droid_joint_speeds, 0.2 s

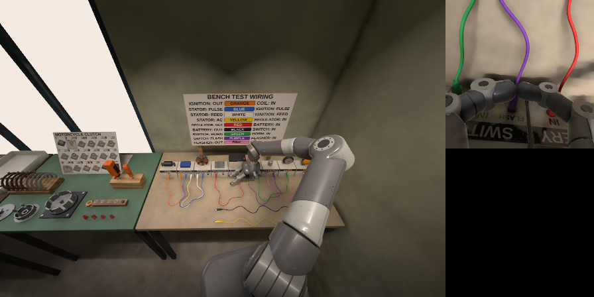R joints 55 67 51 97 -81 57 -74, 607 -175 39, 5 2 -100, 10 99 2, 0, tips 0 -16 160, 30 116 164, 0 6 161, -30 117 164. Torso joints 832. Base. Camera 19 138 907, 72 -17 -68, -23 -97 0

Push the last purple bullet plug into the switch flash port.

[-0.05, 0.03, 0.00, -0.10, 0.03, 0.04, -0.06, 1.00, 0.000, 0.000, 0.000, 0.000, -0.011, 0.010, 0.000, -0.009, -0.005, 0.000, 0.000, 0.000, 0.000, 0.000, 0.000, 0.00]
